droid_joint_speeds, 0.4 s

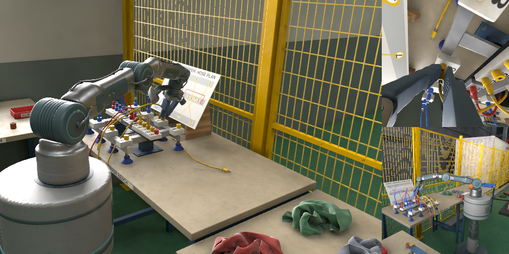R joints -38 76 29 25 70 -75, 608 576 995, -15 38 -91, -96 -27 5, 11. Torso joints 292. Base. Camera -117 -1101 1599, 44 83 -34, 89 -45 4

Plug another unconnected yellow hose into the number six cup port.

[0.00, 0.00, -0.01, 0.00, 0.01, 0.01, 0.71, 0.000, 0.000, 0.000, 0.000]
